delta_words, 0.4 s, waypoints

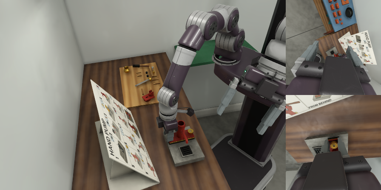R 49 748 586, 0 100 0, -23 0 97, 29. L 209 412 363, -43 86 -28, -86 -30 41, 94. Base. Camera 815, -5 66 75, 100 8 0

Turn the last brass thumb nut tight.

R right 5 up 1 near 5 ccw 51 L right 0 B500500500
